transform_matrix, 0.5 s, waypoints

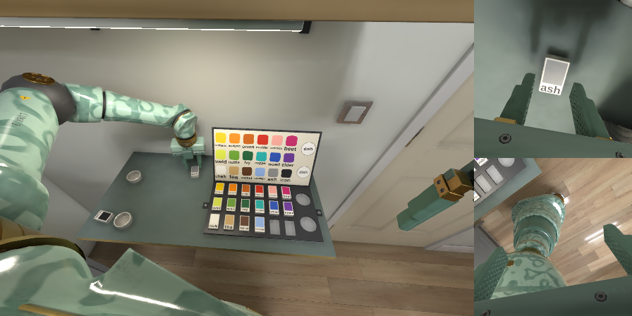R 294 -186 346, 0 0 -100, 0 -100 0, 110. L 464 375 49, -1 1 -100, 50 -87 -1, 41. Base. Head 24 46. Camera 112 33 565, 63 28 -72, 41 -91 0
right matrix: 1.000 0.000 -0.002 0.294 0.000 -1.000 0.001 -0.186 -0.002 -0.001 -1.000 0.346; gripper: 0.110
left matrix: 0.867 0.497 -0.011 0.464 0.497 -0.867 0.006 0.375 -0.007 -0.011 -1.000 0.049; gripper: 0.041
base: 0.000 0.000 0.000
head: 0.419 0.802

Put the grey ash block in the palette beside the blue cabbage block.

right matrix: 1.000 0.000 -0.001 0.294 0.000 -1.000 0.001 -0.186 -0.001 -0.001 -1.000 0.346
left matrix: 0.859 0.512 -0.002 0.464 0.512 -0.859 0.002 0.375 -0.001 -0.002 -1.000 0.021
head: 0.417 0.802
